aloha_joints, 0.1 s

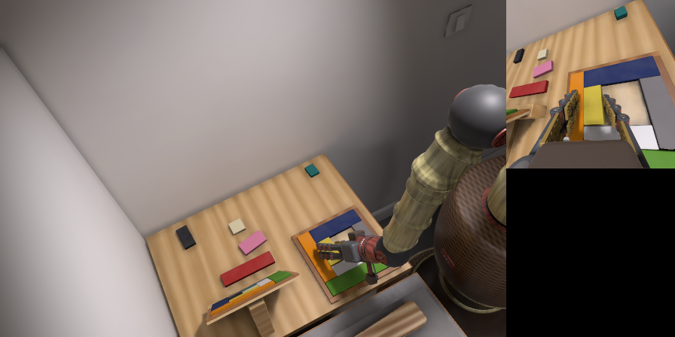R joints -4 16 39 113 78 -37 11, 519 -127 45, 32 -56 -76, -94 -12 -31, 51. Torso joints 178. Base. Camera 760 414 1239, -8 -61 -79, -94 31 -14
[-0.072, 0.287, 0.673, 1.974, 1.366, -0.640, 0.190, 0.39, 0.178, 0.000, 0.000, 0.000]

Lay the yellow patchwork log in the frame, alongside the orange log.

[-0.070, 0.271, 0.655, 1.991, 1.383, -0.636, 0.164, 0.39, 0.179, 0.000, 0.000, 0.000]
